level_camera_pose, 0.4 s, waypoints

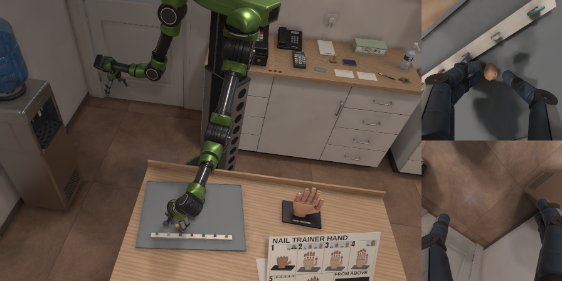R -530 1319 1740, 0 100 0, -72 0 -69, 126, tips 0 -75 146, 12 74 147, -12 74 147. L -69 1287 747, -1 100 0, -80 -1 60, 31, tips 0 25 145, 12 -24 147, -12 -24 147. Base. Camera 2182, 4 71 70, 100 -6 0
R368830685500600500428500431126t500500500i500500500m500500500 L483822437499600500420499560031t500500500i500500500m500500500 B500500500

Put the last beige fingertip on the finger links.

L483824437499600500420499560008t500489498i500511498m500512498
